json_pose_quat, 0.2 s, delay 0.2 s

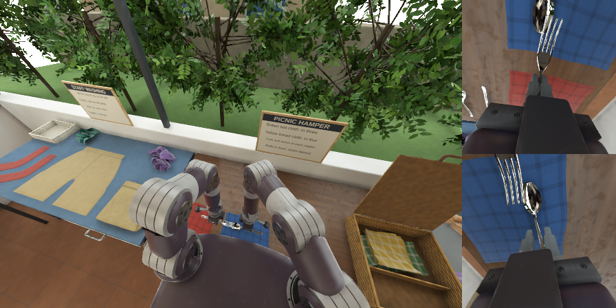R 305 6 60, 0 0 -100, 100 3 0, 23. L 287 178 78, 1 3 -100, -100 0 -1, 7. Base. Head 15 48. Camera 18 23 961, 64 17 -74, 26 -97 0
{"right": {"position": [0.305, 0.006, 0.060], "rotation": [0.001, 0.697, 0.717, 0.001], "gripper": 0.023}, "left": {"position": [0.287, 0.178, 0.078], "rotation": [0.012, -0.706, 0.708, 0.007], "gripper": 0.007}, "base": [0.000, 0.000, 0.000], "head": [0.262, 0.839]}

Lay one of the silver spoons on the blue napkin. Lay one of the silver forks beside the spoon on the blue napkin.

{"right": {"position": [0.327, -0.056, 0.076], "rotation": [0.004, 0.715, 0.700, -0.001]}, "left": {"position": [0.283, 0.120, 0.079], "rotation": [0.025, -0.706, 0.708, 0.019], "gripper": 0.000}}
